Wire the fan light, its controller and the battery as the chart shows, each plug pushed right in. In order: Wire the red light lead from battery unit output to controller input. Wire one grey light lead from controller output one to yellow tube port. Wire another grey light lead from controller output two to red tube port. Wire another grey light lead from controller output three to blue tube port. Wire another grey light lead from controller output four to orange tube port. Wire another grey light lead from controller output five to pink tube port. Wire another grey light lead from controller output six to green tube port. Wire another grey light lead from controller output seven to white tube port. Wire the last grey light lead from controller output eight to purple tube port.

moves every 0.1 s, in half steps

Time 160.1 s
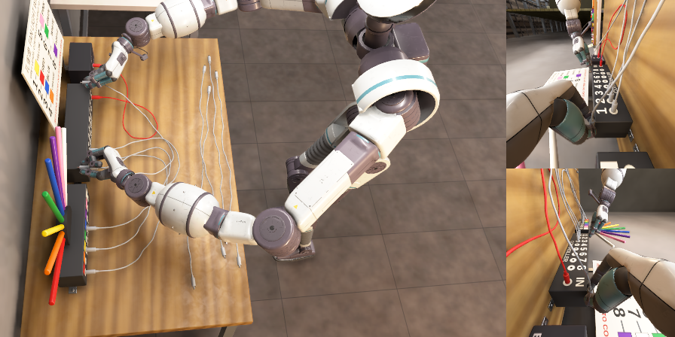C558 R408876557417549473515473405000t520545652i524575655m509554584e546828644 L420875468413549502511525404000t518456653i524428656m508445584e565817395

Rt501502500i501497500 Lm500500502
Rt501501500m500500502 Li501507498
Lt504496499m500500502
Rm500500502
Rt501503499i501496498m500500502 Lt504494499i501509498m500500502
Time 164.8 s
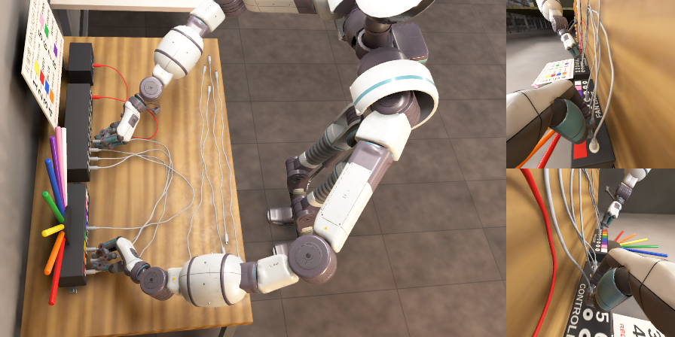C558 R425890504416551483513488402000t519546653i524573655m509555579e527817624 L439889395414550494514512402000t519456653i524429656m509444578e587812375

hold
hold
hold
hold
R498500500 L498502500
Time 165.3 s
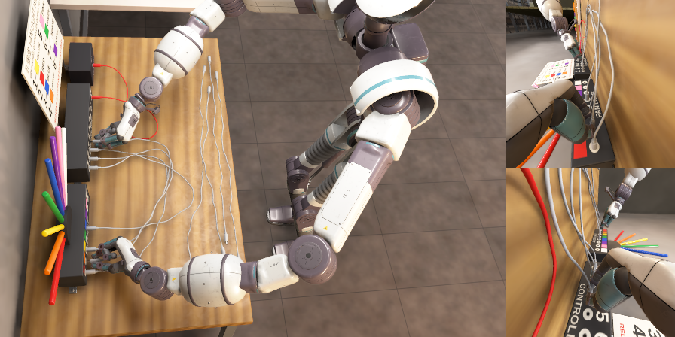C558 R424890504416551483513488402000t520546653i524573655m509555579e527817624 L439889395414550493515512402000t519456653i524429656m509444578e587812375

R496500499 L496500499
R494500499 L496500499
Rt501509497i501491497
Rt501511496i501489496
Rt501513496i502487496
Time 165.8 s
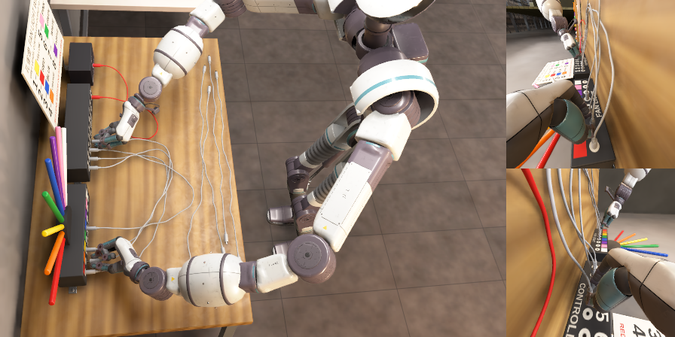C558 R424890504416551483513488402000t520546653i524573655m509555579e527817623 L438889395414550493515512402000t519456653i524429656m509444578e587812376

Rt502515495i503486495
Rt502517494i503484494
Rt502519493i502482493 L498500500
Ri502483494
L496500499
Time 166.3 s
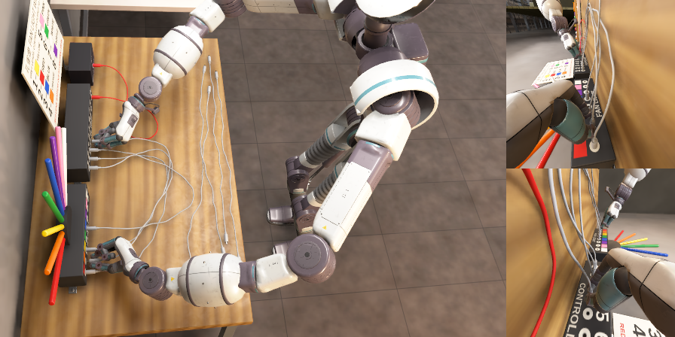C558 R424890504416551483513488402000t519546652i524573655m509555579e527817623 L438889395414550493515512402000t519456653i524429656m509444578e587812376

L496502499
L496502499
hold
hold
L498500500
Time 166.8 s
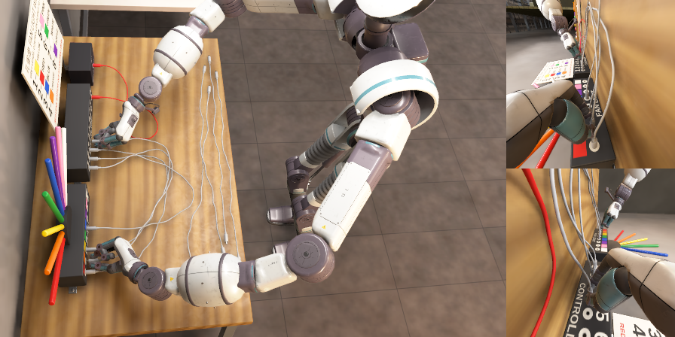C558 R424890504416551483513488402000t519546652i525573655m509555579e527817623 L438889395414550493515512402000t519456653i524429656m509444578e586812376

L496500499
L494500499
Li503514496m500500501
Lt503486496i503516495
L496502499t503484495i503518493
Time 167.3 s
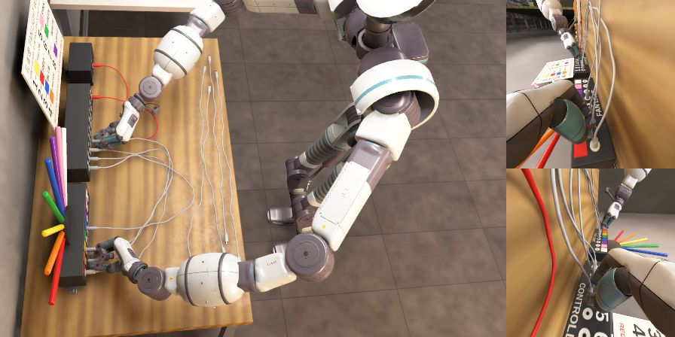C558 R424890504415551483513488402000t519546652i525573655m509555579e527817623 L437889395414550493515512402000t520456653i525429656m508444579e586812377

Lt503482494i502520492
Lt503479494i503522492
Lt504477492i504523491
R494502499 L494502497
R492502501 L492502497
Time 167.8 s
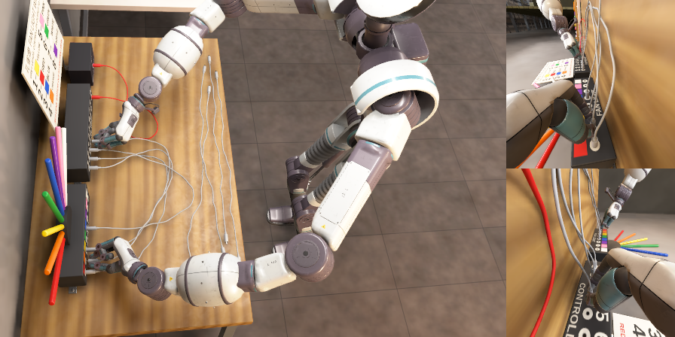C558 R424890504416551483513488402000t519547652i525573655m509555579e527817623 L437889395414550493515512402000t520455653i526430656m508444579e585812377

R490504501t504518494 L492504499
R490504499 L490506501
R493504495 L490506501
R493500495 L492502501
R492498497 L492500501
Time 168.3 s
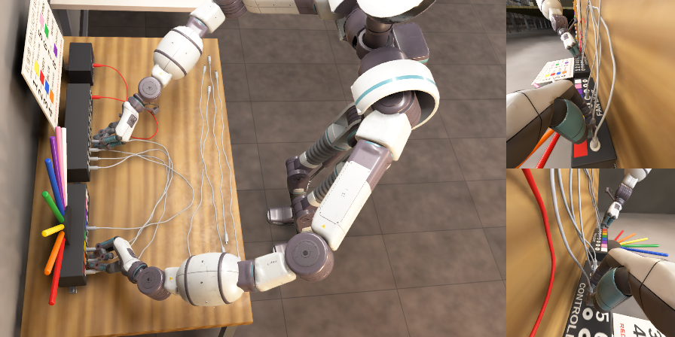C558 R423890504415551483513488402000t520546652i525573655m509555579e527818623 L437889395414550493515512402000t519455653i526430656m508444579e585813377

R492498499 L492500499
R492502501 L492504499
hold
R492504499
L494504499
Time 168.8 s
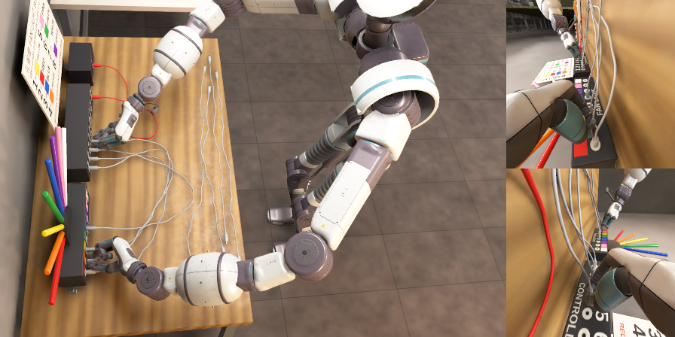C558 R423890504416551483513488402000t520546652i525573655m509555579e527818623 L437889395414550493515512402000t519455653i526430656m508444579e585812377

hold
hold
R490502499t503522492i503479492 L492506499t505475491i503527489
R486502498t503523491 L488506498t506474490
R484502498i503478491 L486506498i503528488
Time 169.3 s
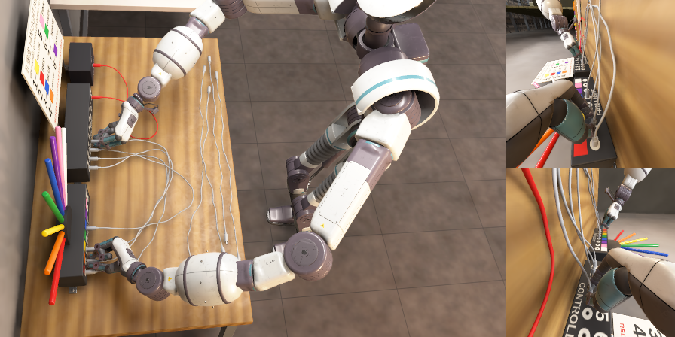C558 R423890504416551483513488402000t520547652i524573655m509555579e527818622 L436889394414550493515512402000t520455653i528430656m508444579e584813378

R482502498 L484506498
R480502497 L482506498
R478502499i504478492 L482504498
Lt505474491
hold
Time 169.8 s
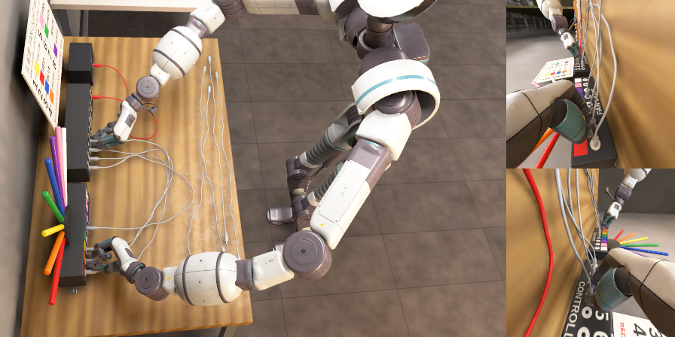C558 R422890504416551482513488402000t520547652i524573655m509555579e527818622 L436889395414550493515512402000t520455653i525430656m508444579e583813378

hold
hold
Rt503525490i504476490 L490506497t505472489i505530487
L496508497500500500500i505531486
Lt505471489
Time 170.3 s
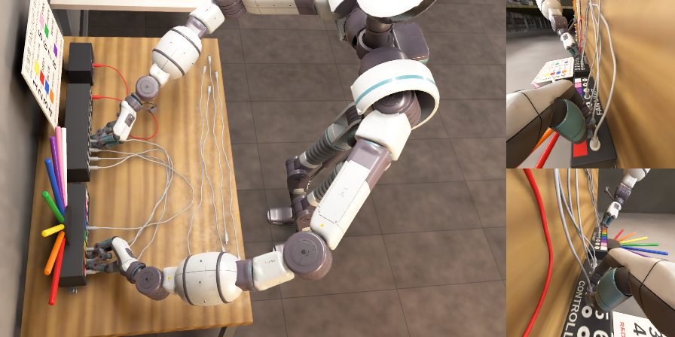C558 R422889504416551482513488402000t520547652i528573655m509555579e527818622 L436889395414550493515512402000t519455653i524430656m508444579e584813378

Ri501476490
L492506497
L493506495
L490504497
L488504496
L486504496
L486506498
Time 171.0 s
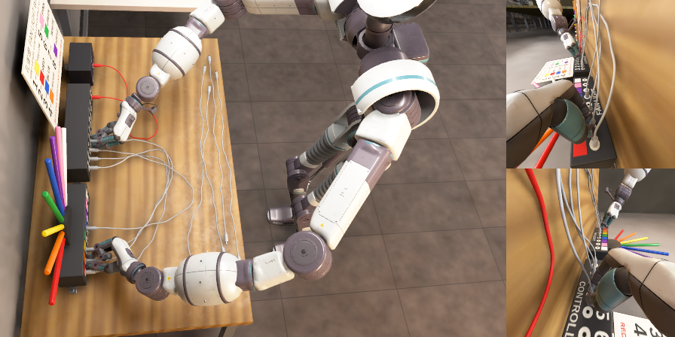C558 R422890504416551483513488402000t518547652i524573654m509555579e527818622 L436889395414550493515512402000t518455653i524430656m508444579e584813378

L484506496
R486502496
L482506496
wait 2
R492502499
R500502500
R502502498t506525490
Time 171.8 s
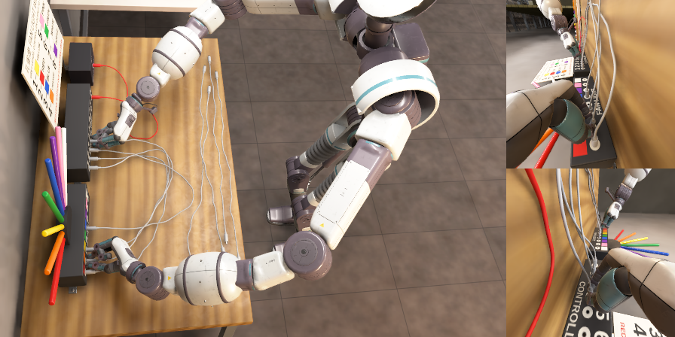C558 R422890504415551483513488402000t518547652i524573655m509555579e527818622 L436889395414550493515512402000t519455653i524430656m508444579e584813378

R504500499
hold
R504502499
hold
hold
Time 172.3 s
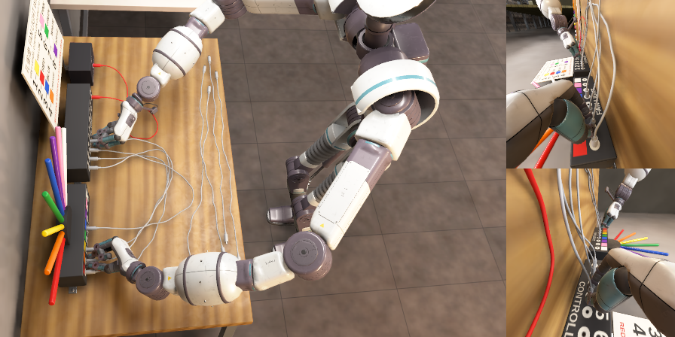C558 R422890504415550483513488402000t518547652i524573655m509555579e527818622 L436889395414550493515512402000t518455653i524430656m508444579e584813378

R498504498
R495504495i504477491 Lt506473490i506530487
R492502497
R488502496t506518494i503483494m500501499
R486502496t505514496i502487496 Li506529488
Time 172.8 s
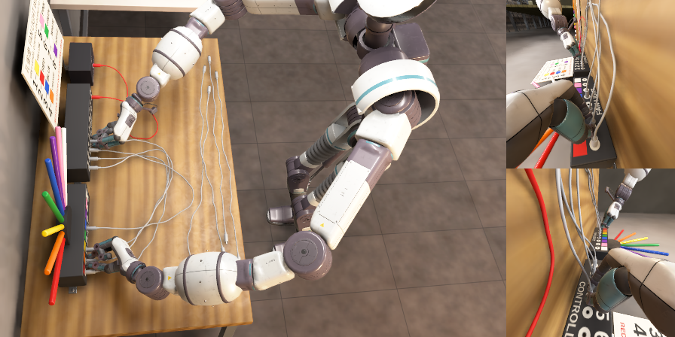C558 R422890504415551483513488402000t519546652i524573655m509556578e527819622 L436889395414550493515512402000t519455653i524430656m508444579e584813378

R486502498t504516495i502485495 L482506496
R484504498t504519493i503483494
R484504498t504522492i504480493
Rt504524491i504478492m500500501
hold
hold
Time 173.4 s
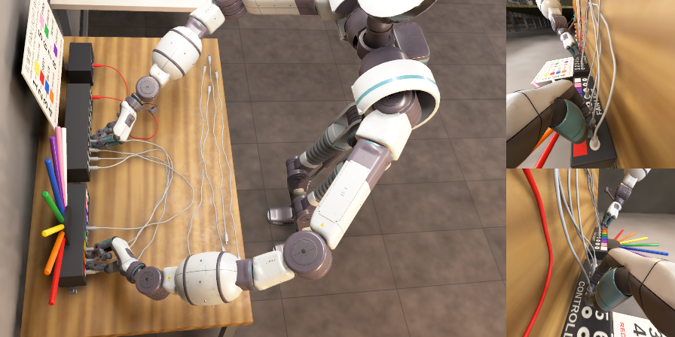C558 R422890504416551482513488402000t521546652i526572655m509556578e527819621 L436889395414550493515512402000t519455653i524429656m508444579e584813378

R490506499t502512496i501489496 L488504498t503487496i503515495
R494504499t501500500i501500500m500500499 L494502499t500501500i500501500
R496504499t500499500i500501500 L498502500i500499500
R498504500
Rt500500499i500501500 L498502500t500501500i500500499
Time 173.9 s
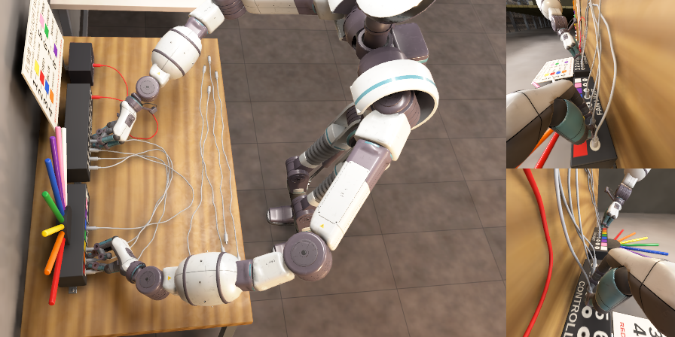C558 R422890504415551483513488402000t521544653i526574655m509556578e527818622 L436889395414550493515512402000t519456653i524427657m508444579e584813377

Rt500499500i500501500 L500500500i500500499
Ri500502500 L506500501t500505500i499496499m500500501
Rt501499500i500503500 L510500499t502507500i499493499m500499504
L508500499t503507500m500501508
Ri500503500 Lt504506500m500501505
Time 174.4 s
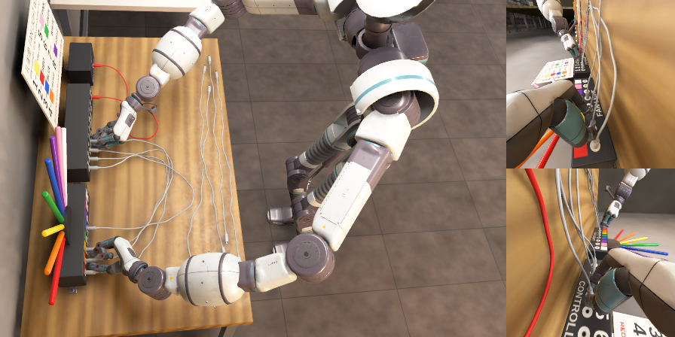C558 R422890504416551482513488402002t521543652i526575655m509556578e527819622 L438889395414550493515512402006t519460653i524423655m509444583e586812376

Ri500503500 Lm500501508
Lt504505501i500498500
Lm500501505
Ri500503501 Lt504505502m500500503
Li499498501
Li499499501
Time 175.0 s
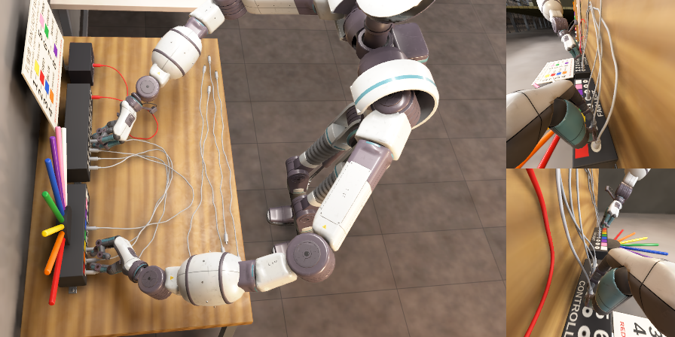C558 R422890504416551482513488402003t521543652i526575655m509556578e527819622 L438888395414550493515512402008t521462653i523422654m509446592e586812376

Lt503505501
Lt502502501
Lt501496500i501503500
Li501505500
Ri500503501 Lt500496500
Lt500497500i500505500
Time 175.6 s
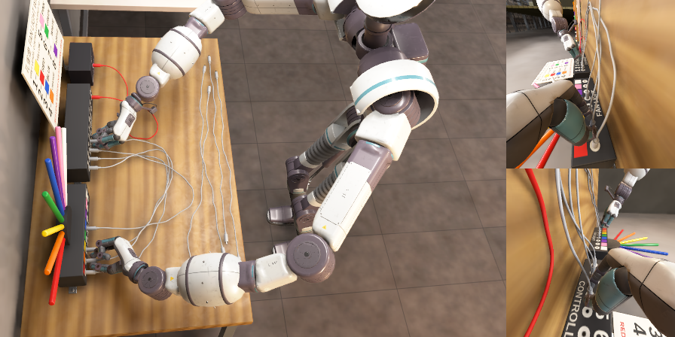C558 R422890504416551482513488402002t521543652i526575655m509556578e527819622 L438889395414550493515512402001t522458653i524426655m509446593e586812376

Lt500497500i499500500
Lt500501500i500501500
Lt501492498i502510497m500500499
Lt501483494i503519493m500501496
Ri499504500 Lt502476491i504524490
Lm500500496
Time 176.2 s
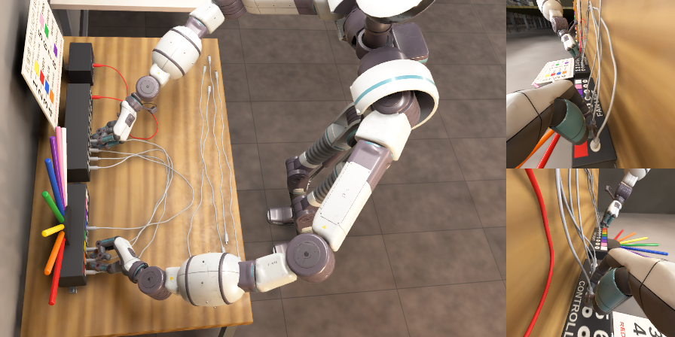C558 R422890504416551482513488402002t521543652i526575655m509556578e527818622 L438889395414550493515512402000t521456653i524429655m509446589e586812376

Ri499504501 Lt502483495i503517494m500500496
Lt501491497i502510497m500500496
Ri500504501 L498502500m500500496
Lm500500496
Lm500500496
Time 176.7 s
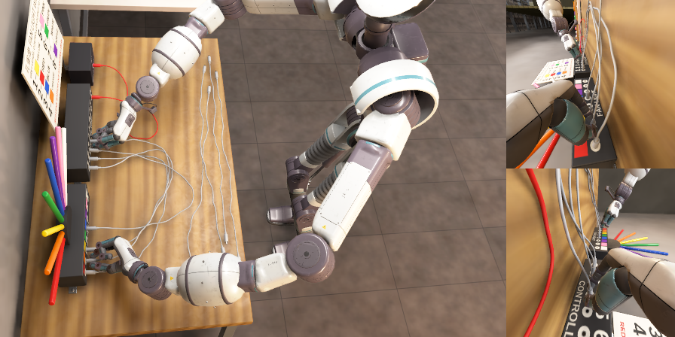C558 R422890504416550482513488402003t521543652i525576655m509556578e527818622 L437889395414550493515512402000t522456653i525429655m509446583e586812376

hold
Lm500499497
Ri500504501
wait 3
L496504497
hold
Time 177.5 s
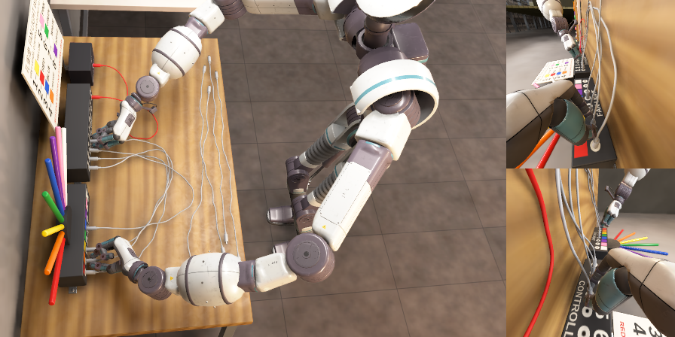C558 R422890504416550482513488402003t521543652i525576655m509556578e527818622 L437889395414550493515512402000t522456653i525429655m509445579e586813376

Lt501489497i501512496m500499499
Lt502486496i502514495
Ri500503500 Lt502484495i503517494
L494502499t502480493i503520492
L492502499t503478492i504522491
L488502496t503477492i504523491
L484502496
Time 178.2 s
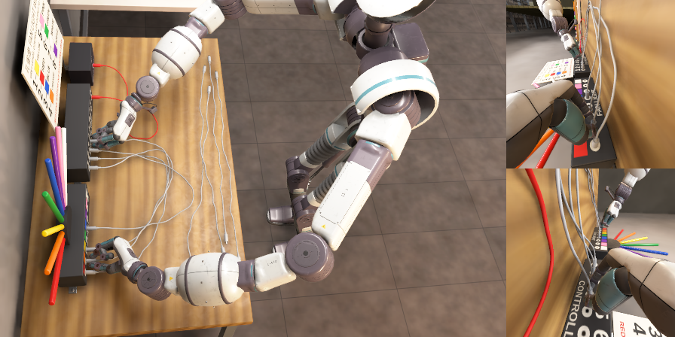C558 R422890504415550483513488402003t521543652i526576654m509556578e527819622 L437889395414551493515512402000t522455652i524429655m509444578e585813377

L482502496
Ri500503501 L480502495
L480504495
hold
Ri500503501
hold
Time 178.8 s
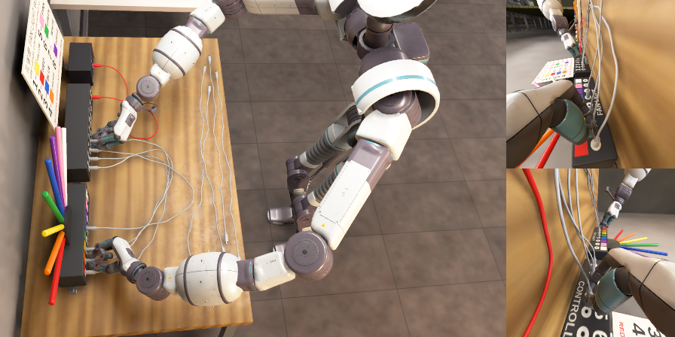C558 R422889504415550483513488402003t521543652i526577655m509556578e527818622 L436889395414551493515512402000t523455652i524429655m509444578e584812377

hold
L480506495t502476490i505525489
Ri500502500 L478506495t502475490i505526489
L478506497
L476506497
hold
Ri500502501
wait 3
L476508495t502473490i505527488
L474508495t502472489i505528487
Ri500501500 Li505529487
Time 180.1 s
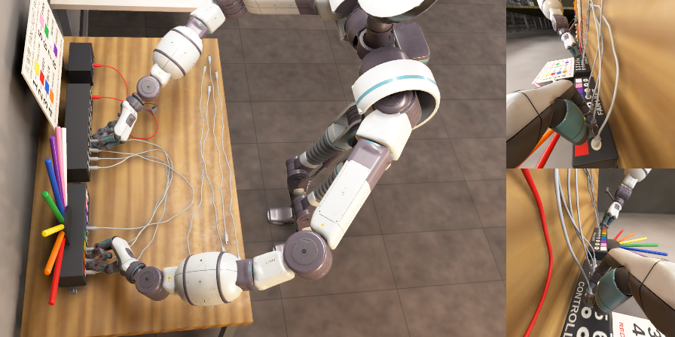C558 R422889504415550483513488402003t521543652i526576655m509556578e527818622 L436888395414551494514512402000t523455652i526430654m509444578e584812378

L474508497
L474510497
Ri499501499
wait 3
Ri500501501
hold
Ri501501501
hold
hold
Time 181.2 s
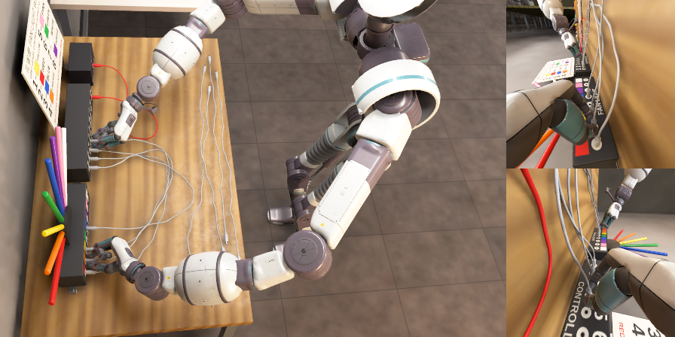C558 R422889504415550483513488402003t521543652i526576655m509556578e527818622 L436888395414551494515512402000t523455652i527430654m509444578e583812378

L488510498
L498510500
L502510500
L502508500
L502506500
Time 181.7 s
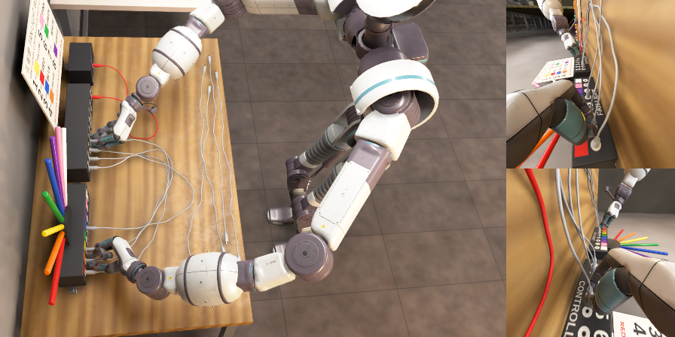C558 R422890504416551482513488402003t521543652i526575655m509556578e527818622 L436889395414550493515512402000t521455652i526430655m509444578e585813377

hold
L500504500
hold
L500504500t506471488i504530485
L496506499i504531485
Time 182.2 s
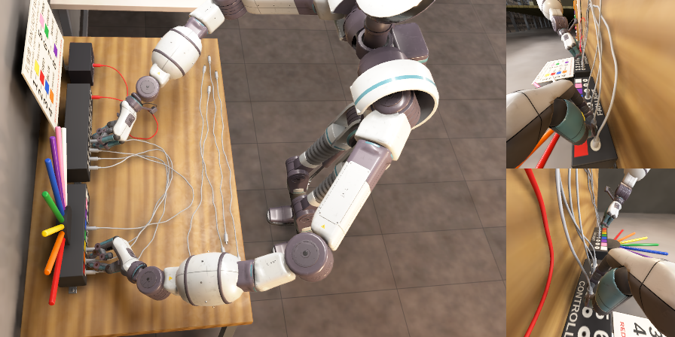C558 R422890504416551482513488402002t521543652i526575655m509556578e527819622 L437889395414550493515512402000t520454652i526430655m509444578e585813377

L492508499t507470487
L488506496
L485506494
Ri500503500 L482506496
L480504495t505470487
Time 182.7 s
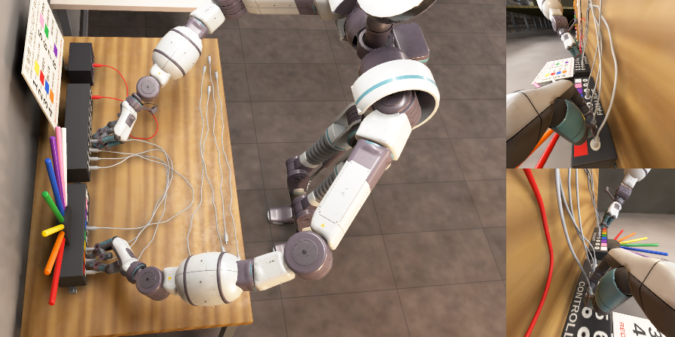C558 R422890504415550482513488402002t521543652i526575655m509556578e527819622 L436889395414550493515512402000t520454652i525430655m509444578e584813378

Ri499503501 L476506497
L474508497
Rt500502500i498499500m499498514 L472510496
Rt500497501i498501500m499499511 L471510494
L471510494
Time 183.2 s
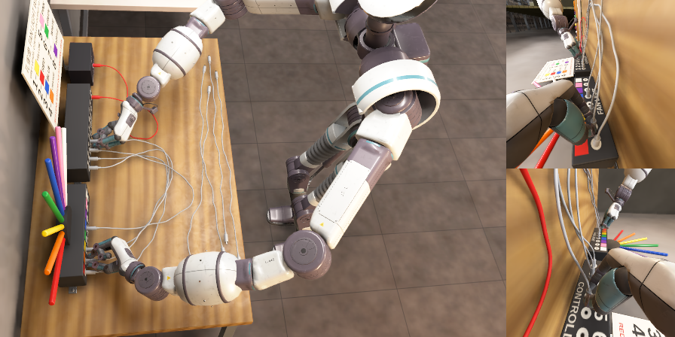C558 R422889504415550482513488402003t521541653i524576655m508555589e527818622 L435888394414551494515512402000t520453652i525430655m509444578e583813378

Rt500496501m500500503
Rt500499500m500500503
hold
Rm500500502
Rm500500502
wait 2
R492508499
R490512499
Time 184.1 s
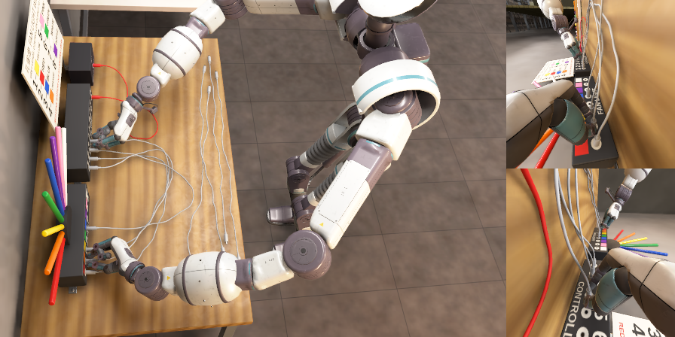C558 R422889504415550483513488402005t521540653i523577655m508555593e527818622 L435888394414551493515512402000t520453652i525430655m509444578e583813378

R490514499
hold
hold
hold
R497500494502504500500t500499500 L482510498t503482493i503520492
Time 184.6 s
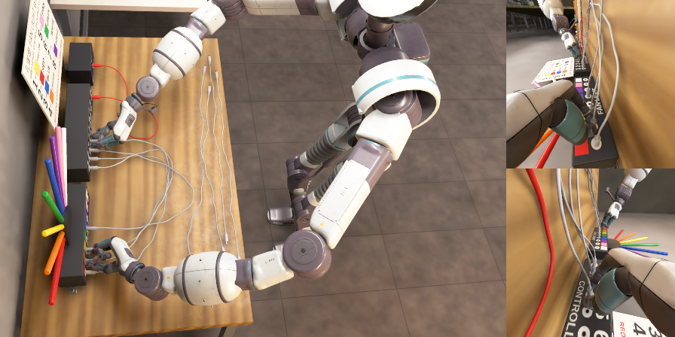C558 R422890504415550482513488402005t521540653i524576655m508555593e527820621 L435888394414551493515512402000t520453652i525430655m509444578e583813378

R501488494500512500500 L492508499t500497499i500504499
R512468498500522500500e464414501 L494508499t501500500i500499500
R529454506500530500500 L494506499t501500500
R549446525500534500500 L486500500500494500500i501500500
R569458543502536498500e494436533 L478494501500488500500t500501500i500500499
